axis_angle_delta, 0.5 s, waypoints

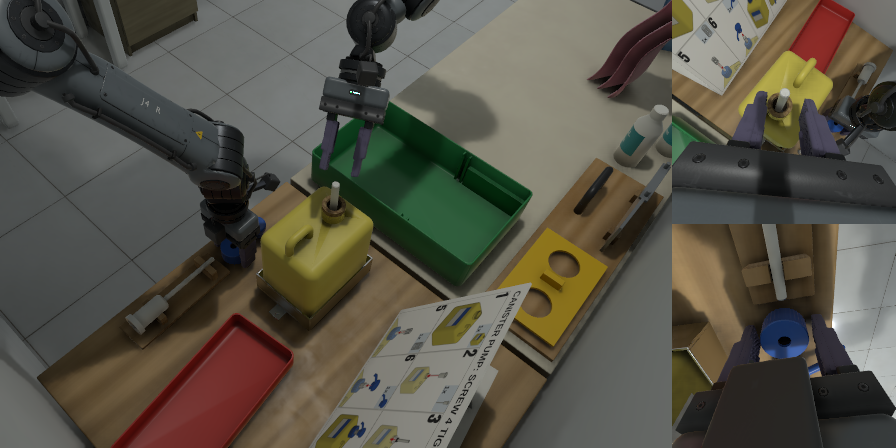R 349 -241 17, 0 0 -100, -98 -18 0, 60. L 465 -104 259, 41 -59 -70, -82 -57 0, 38. Base. Camera 849 -504 887, -40 42 -82, 65 75 7

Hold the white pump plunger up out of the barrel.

right position: 0.0 0.0 6.1; rotation: 0.02 -0.05 -1.00 1.0
left position: 1.4 -1.9 -2.4
base: 0.0 0.0 0.0
